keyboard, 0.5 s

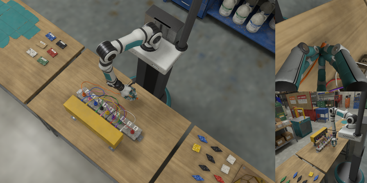R 82 1902 843, 67 72 -17, -45 22 -87, 8, tips 0 -12 144, 9 -3 143, 7 9 144, -6 11 144, -11 -6 145. Base. Camera 1965, 5 90 42, 100 -6 0

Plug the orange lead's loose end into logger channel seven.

> a57 r78 s17 e23 x8
